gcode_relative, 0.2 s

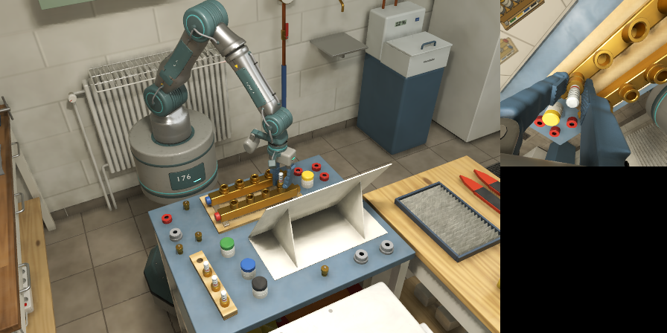R 465 242 954, 0 -1 -100, -86 -51 1, 26. Base. Camera 1512 -313 1973, -72 31 -63, 43 90 -5

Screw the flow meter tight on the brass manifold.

G91 G1 X0.0 Y0.0 Z0.0 A0.0 B0.0 C0.0 S14.6
